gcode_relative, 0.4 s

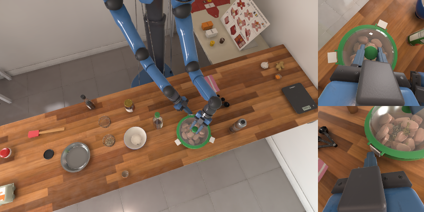R 591 375 44, 34 73 -59, 91 -42 0, 0. L 725 410 113, 56 -33 -76, -51 -86 0, 37. Base. Camera 1045 256 1214, -37 -8 -92, -17 98 -2

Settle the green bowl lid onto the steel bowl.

T1 G91 G1 X0.6 Y-0.3 Z-0.1 A0.0 B0.0 C0.0 S0.3
T2 G91 G1 X0.0 Y0.0 Z0.0 A0.0 B0.0 C0.0 S27.2
